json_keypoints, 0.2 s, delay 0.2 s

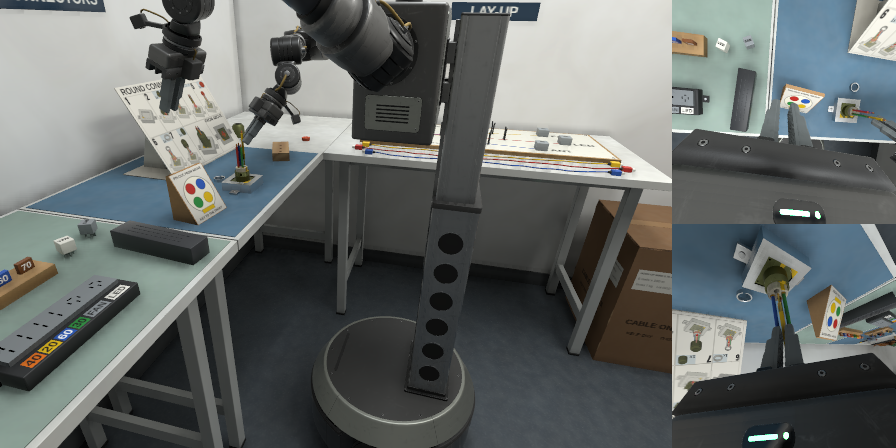R 475 16 992, 45 49 -74, -73 69 1, 5. L 494 300 1135, 41 -4 -91, -10 -100 0, 13. Base. Camera -65 1027 1292, 23 -86 -45, -96 -27 1
{"right": {"points": [420.6, -43.0, 1081.7, 484.3, 7.1, 992.3, 466.0, 24.2, 992.4]}, "left": {"points": [444.5, 304.9, 1244.4, 491.9, 284.0, 1134.9, 495.1, 316.6, 1134.9]}, "base": [0.0, 0.0, 0.000]}

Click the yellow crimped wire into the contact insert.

{"right": {"points": [421.8, -43.4, 1078.8, 483.6, 8.3, 989.3, 468.9, 22.2, 989.5]}, "left": {"points": [444.5, 304.9, 1244.3, 491.9, 283.7, 1134.9, 495.2, 316.9, 1134.9]}}
